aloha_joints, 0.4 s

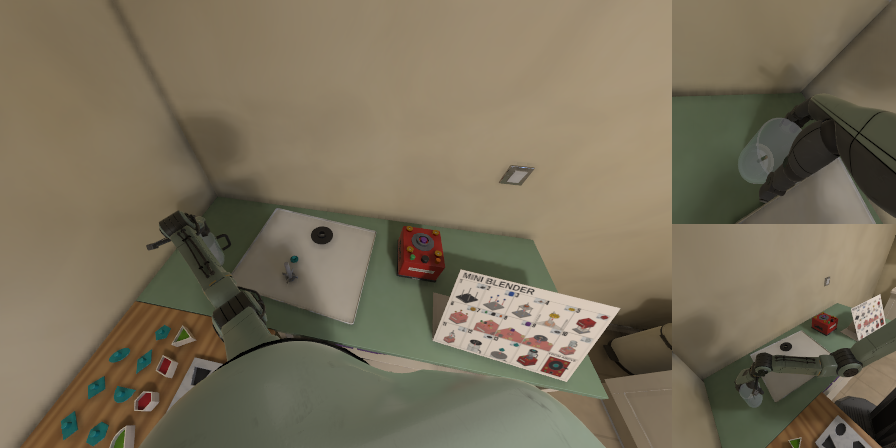R joints -15 40 65 -10 -69 17, 812 184 164, 0 1 -100, 100 -2 0, 107, tips 19 -9 149, 31 120 150, 8 115 150, -13 50 68. Torso joints 766. Base. Head -29 49. Camera 99 -37 893, 57 -31 -76, -48 -88 0
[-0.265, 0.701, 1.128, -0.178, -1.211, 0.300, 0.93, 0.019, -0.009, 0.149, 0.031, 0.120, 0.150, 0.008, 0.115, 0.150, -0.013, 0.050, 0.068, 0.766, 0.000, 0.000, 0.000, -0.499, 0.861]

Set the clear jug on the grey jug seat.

[-0.266, 0.704, 1.140, -0.178, -1.225, 0.297, 0.80, 0.019, 0.012, 0.153, 0.031, 0.111, 0.152, 0.008, 0.100, 0.150, -0.013, 0.052, 0.068, 0.766, 0.000, 0.000, 0.000, -0.499, 0.861]
